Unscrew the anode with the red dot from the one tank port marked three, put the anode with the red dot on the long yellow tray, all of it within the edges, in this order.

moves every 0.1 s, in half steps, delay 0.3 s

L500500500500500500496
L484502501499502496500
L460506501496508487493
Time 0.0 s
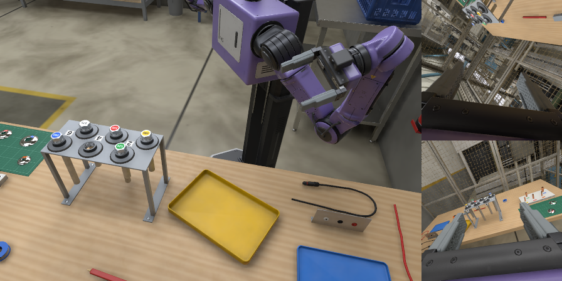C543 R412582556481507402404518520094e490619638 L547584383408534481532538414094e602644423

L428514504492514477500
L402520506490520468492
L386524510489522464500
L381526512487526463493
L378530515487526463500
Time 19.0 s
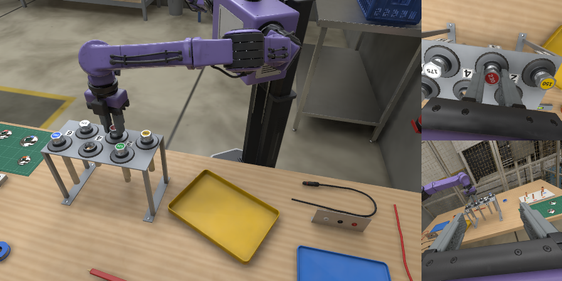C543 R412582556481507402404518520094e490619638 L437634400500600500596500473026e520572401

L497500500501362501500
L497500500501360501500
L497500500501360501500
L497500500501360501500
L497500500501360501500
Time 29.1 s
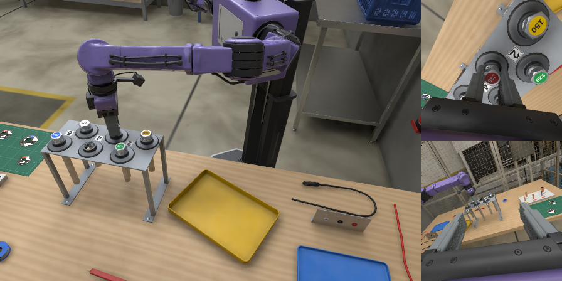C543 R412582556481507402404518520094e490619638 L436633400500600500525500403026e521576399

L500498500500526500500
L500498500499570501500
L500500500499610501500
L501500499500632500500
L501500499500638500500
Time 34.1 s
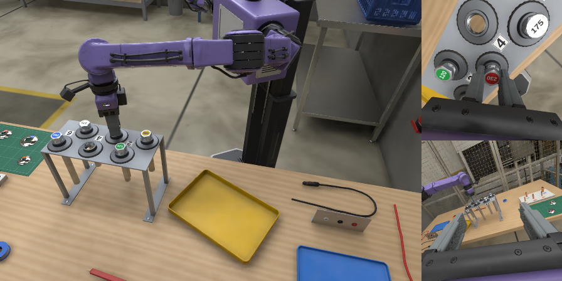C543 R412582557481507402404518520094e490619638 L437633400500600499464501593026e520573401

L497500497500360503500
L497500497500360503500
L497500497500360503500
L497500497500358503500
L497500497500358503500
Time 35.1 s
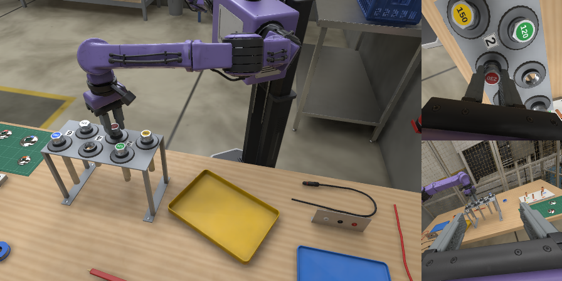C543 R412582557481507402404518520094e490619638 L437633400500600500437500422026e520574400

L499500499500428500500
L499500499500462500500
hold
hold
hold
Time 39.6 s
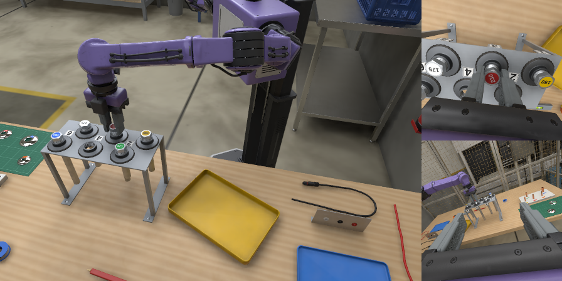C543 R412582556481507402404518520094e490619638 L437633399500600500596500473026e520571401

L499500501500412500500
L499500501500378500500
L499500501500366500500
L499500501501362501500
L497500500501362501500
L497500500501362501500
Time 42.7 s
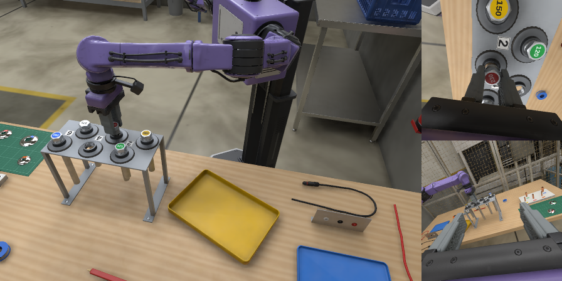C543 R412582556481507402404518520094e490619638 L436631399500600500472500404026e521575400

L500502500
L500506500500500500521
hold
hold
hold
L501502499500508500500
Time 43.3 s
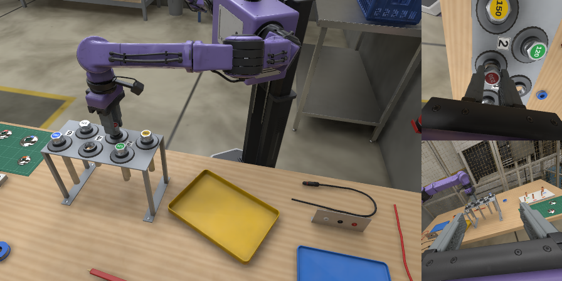C543 R412582556481507402404518520094e490619638 L436632400500600500471500404031e521575400

L501502499500546500500
L501500499500590500500
L500500500500624500500
L500498500500636500500
L500500500499640501500
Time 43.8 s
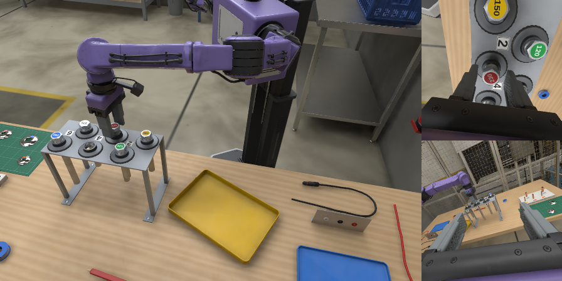C543 R412582556481507402404518520094e490619638 L436632400499600500465499407047e521575400

L500500500499640501500
L500500500499640501500
L500498500499640499500
L500498500499640499500
L500500500499640499500
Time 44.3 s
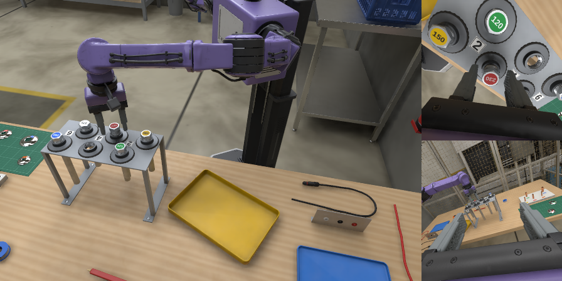C543 R412582556481507402404518520094e490619638 L436632400499600500403499477047e521574400

L500500500499640501500
L500500500499640501500
L501500501500640500500
L500500500500638500500
L500500500500638500500
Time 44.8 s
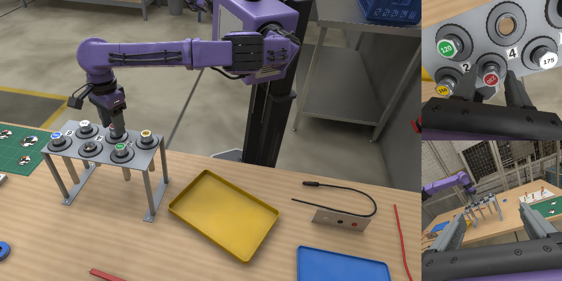C543 R412582556481507402404518520094e490619638 L436632400500600500431500573047e520573401

L500500500500640500500
L501500499499640501500
L500498500499640501500
L500498500500640500500
L500500500499640499500
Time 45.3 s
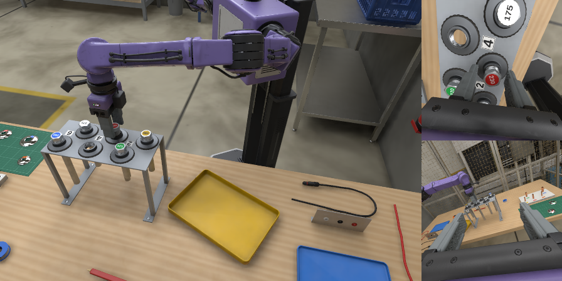C543 R412582556481507402404518520094e490619638 L436632400500600500528500596047e521572401

L500500500499640499500
L500500500500640500500
L500500500500638500500
L501500499500636500500
L501500499499616501500
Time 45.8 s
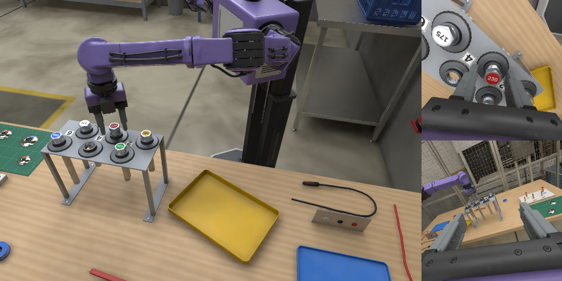C543 R412582556481507402404518520094e490619638 L436632400499600500597501523047e521572401

L500500500499592501500
L500500500497554503500
L500500500493526507500
L500500497484508515500
L499500499475502523500
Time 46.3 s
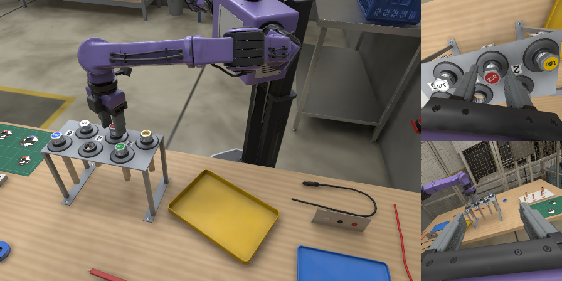C543 R412582556481507402404518520094e490619638 L436632400499600500577501436047e521571401

L499500499472500529500
L500500500469500531500
L499498499470500533500
L499498499470500533500
L499498499472500531500
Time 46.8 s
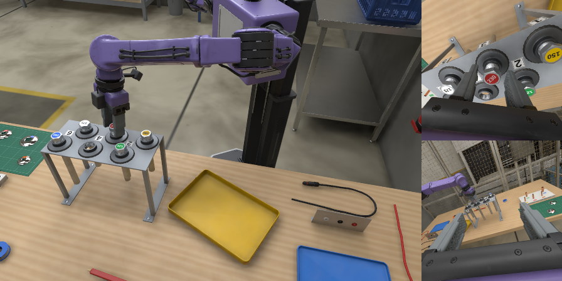C543 R412582556481507402404518519094e490619638 L436632399487598488569500427047e526570398

L499498499470500533500
L499498499470500533500
L499498499469500531500
L499498501472500529500
L499498501475500526500
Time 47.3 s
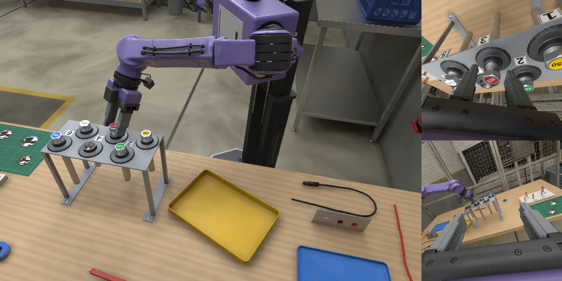C543 R412582556481507402404518519094e490619638 L436632399465587467569500427047e535570395

L499498501484500518500
L500500500
hold
hold
hold
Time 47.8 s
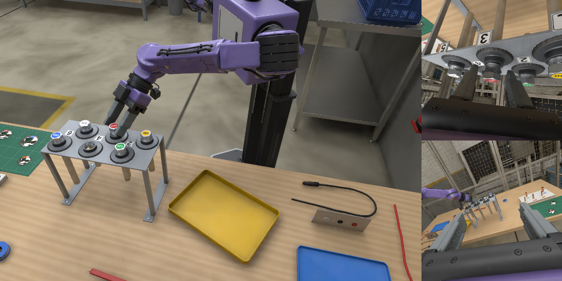C543 R412582556481507402404518520094e490619638 L436632399448570451569500427047e538569394

L500500500500500500460
L500500500500500500460
L500500500500500500464
hold
hold
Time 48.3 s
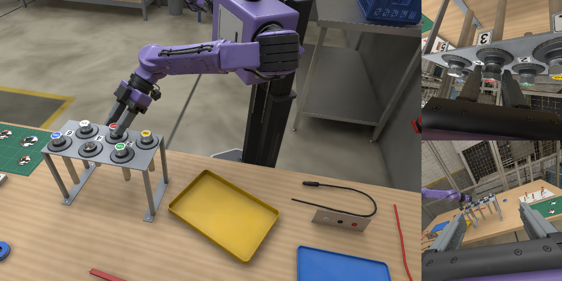C543 R412582556481507402404518520094e490619638 L436632399447569450569500427026e538569394

hold
L500488500
L500474500
L500448500
L503426500
L503398500e522474507
L501376501e522470509
L500362500
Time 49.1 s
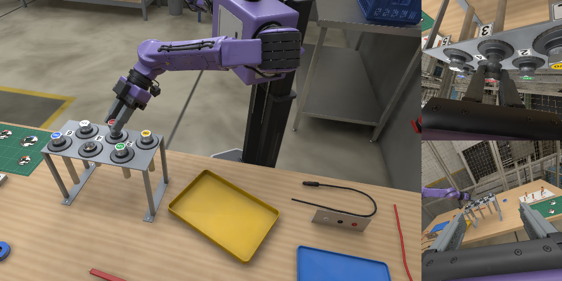C543 R412582556481507402404518520094e490619638 L435627399448569451569500427026e539568394

L501358501
L501356501
L501360501
L501370501
L500384500
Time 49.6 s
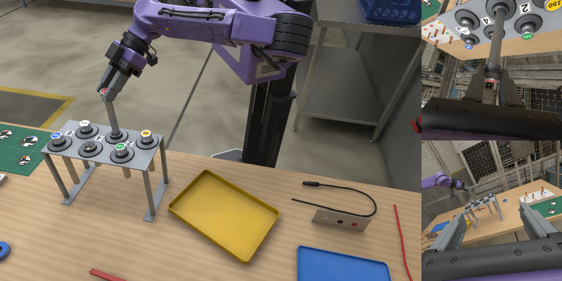C543 R412582556481507402404518520094e490619638 L436600399448569451569500427026e543561397

L500408500
L500432500
L500462500
hold
hold
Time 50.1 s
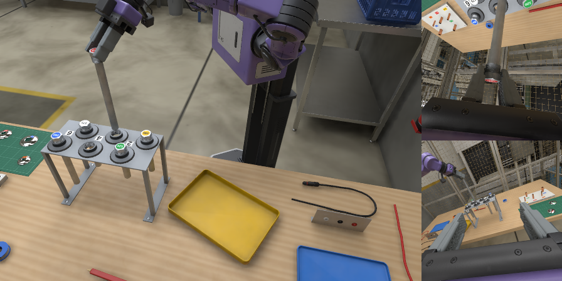C543 R412582556481507402404518520094e490619638 L436575399448569451569500427026e544552403

hold
L514498495508496503500
L529496490517492503500
L547498483528486507500
L562504478535482506500
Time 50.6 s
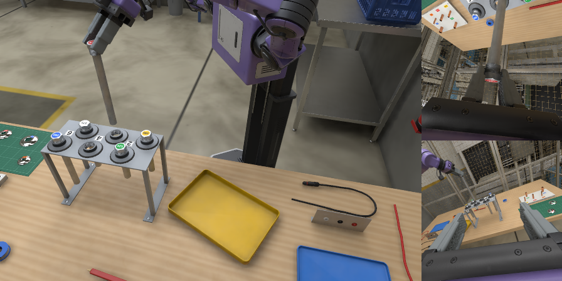C543 R412582556481507402404518520094e490619638 L436572399447569450569500427026e544551404

L570514476539480507500
L573522476541480506500
L575532475541480506500
L577538475542480505500
L579548473542478505500e561576463
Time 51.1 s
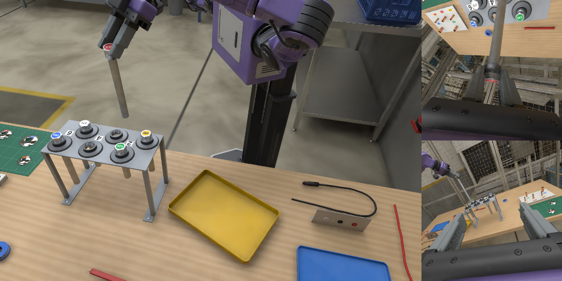C543 R412582556481507402404518519094e490619638 L447573395449577461576519438026e552555399

L582554474544478503500e558592463
L583564472542478502500e559604467
L586570472542480502500e559608475
L589576472541480500500e563612485
L589580472543478499500
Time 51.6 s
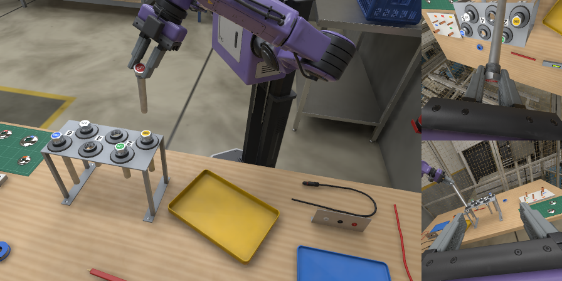C543 R412582556481507402404518519094e490619638 L464582389450584479583539459026e565570391

L590586471543478499500
L589592472543478499500
L589594472541478497500
L589596472540478496500
L586598472538478494500
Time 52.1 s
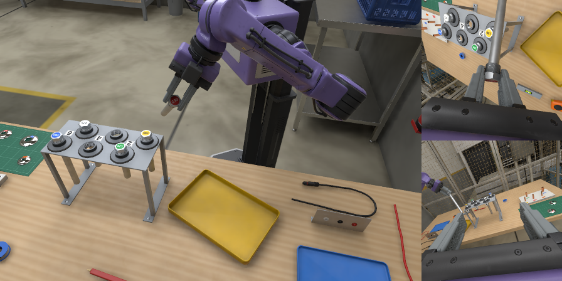C543 R412582556481507402404518519094e490619638 L483599383451587498587548486026e579593388

L585598471538478494500
L582600471538478494500
L582600471538476494500
L580602469537474493500
L579600468536474492500
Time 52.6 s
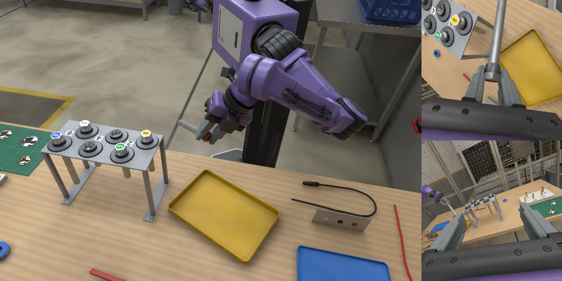C543 R412582556481507402404518519094e490619638 L501620377452586516588546514026e591616396

L578598466536474492500
L575596466536472492500
L569592466536470492500e517526530
L564584466534470490500e509522522
L555574465533468491500e502516514
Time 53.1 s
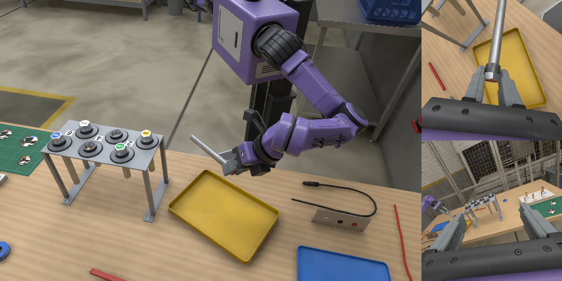C543 R412582556481507402404518520094e490619638 L518642370452582530584534542026e600627406

L548566467533468491500e500510508
L541554468531466493500
L534542469530468491500
L522526471526472493500
L512514478520478495500
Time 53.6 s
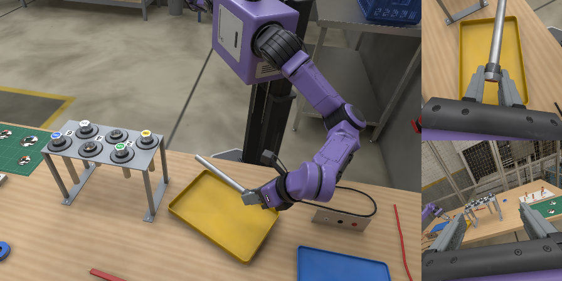C543 R412582556481507402404518520094e490619638 L531659362449577539573515567026e603631411

hold
hold
hold
hold
hold
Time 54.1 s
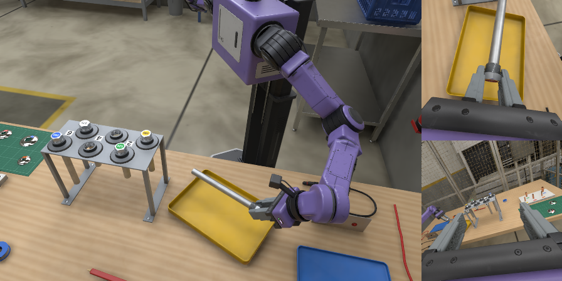C543 R412582556481507402404518520094e490619638 L535664357445573541560500580026e601632410

L500520500501498501500
L501544501
L501574501
L501590501
L503588500
L501576501
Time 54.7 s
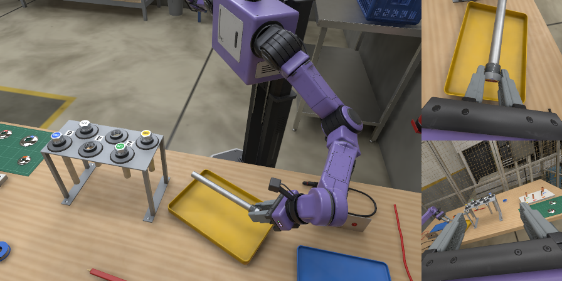C543 R412582556481507402404518520094e490619638 L535669357445573541560500580026e601633411

L503556503
L501540501
L501526501
L500516500
hold
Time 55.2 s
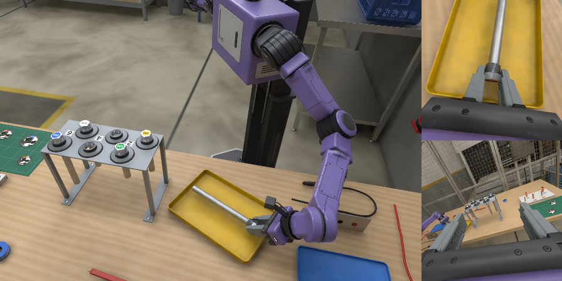C543 R412582556481507402404518520094e490619638 L535686358445573541560500580026e598637412

hold
hold
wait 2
L500500500501500499523
hold
hold
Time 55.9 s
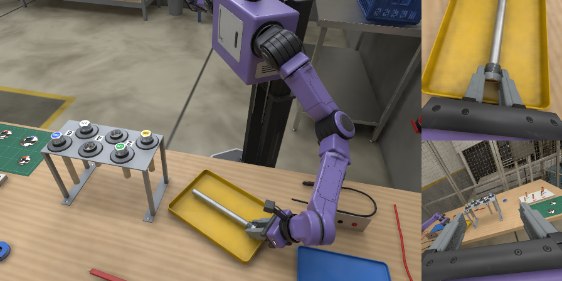C543 R412582556481507402404518520094e490619638 L535689357445573541560500580026e597638412

hold
L500498500
L500494500
L506478497e504498502
L512456492
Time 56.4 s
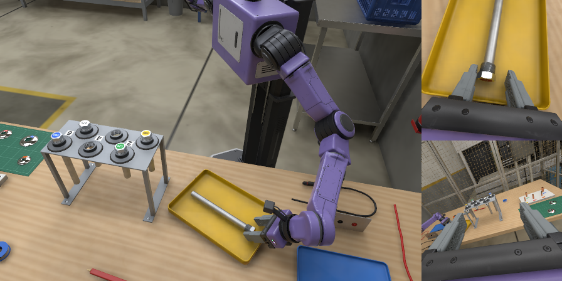C543 R412582556481507402404518520094e490619638 L535689357445573541560499580049e597638412

L523430484500500500515
L534412474
L545404466500500500529
L551404461
L550414462
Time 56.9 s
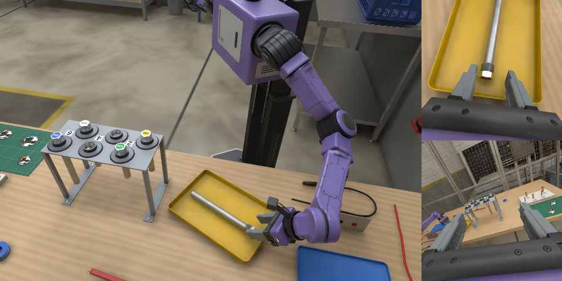C543 R412582556481507402404518520094e490619638 L537682356445573541560500580063e598636411

L542430469
L529452479
hold
L504490496
hold
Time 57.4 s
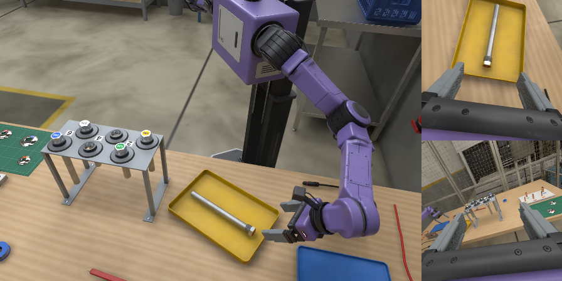C543 R412582556481507402404518520094e490619638 L547663349445573541559500580092e602625407

hold
hold
hold
hold
hold
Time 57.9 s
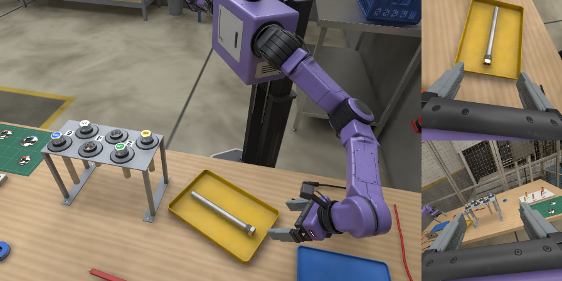C543 R412582556481507402404518520094e490619638 L549660347445573541560500580092e602622405

hold
hold
hold
hold
hold
